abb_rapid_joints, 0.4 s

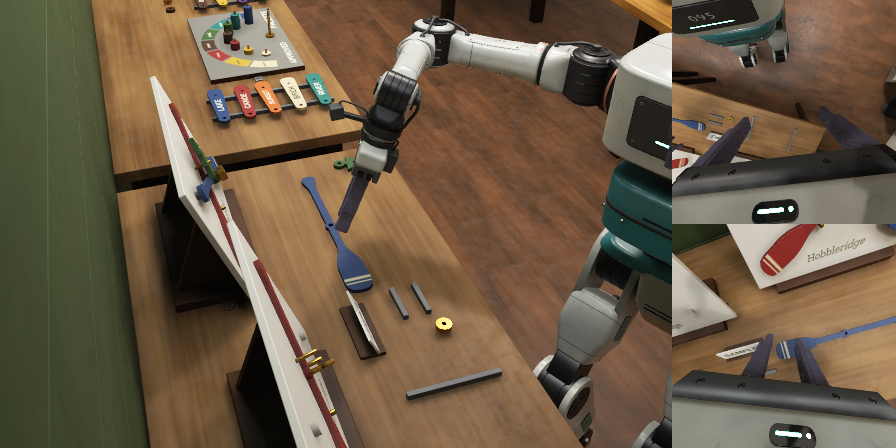R joints 95 72 -86 106 -105 87 84, 507 -423 152, 33 -16 -93, -75 -65 -15, 41. L joints 156 25 -114 85 147 -105 54, 350 130 434, 0 0 -100, 0 100 0, 128. Torso joints 315. Base. Camera 1249 396 997, -52 -59 -61, -74 68 -3
T_ROB_R: MoveAbsJ [94.7,72.0,-85.8,105.5,-104.8,87.1,83.7], vmax, fine, tool0;
T_ROB_R: g_MoveTo 41.0;
T_ROB_L: MoveAbsJ [156.1,25.1,-114.4,85.2,146.9,-104.7,54.4], vmax, fine, tool0;
T_ROB_L: g_MoveTo 128.0;
Set_torso [314.9];
Set_base [0.0,0.0,0.0];

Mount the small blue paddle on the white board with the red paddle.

T_ROB_R: MoveAbsJ [93.2,75.6,-84.6,101.5,-100.1,88.4,92.7], vmax, fine, tool0;
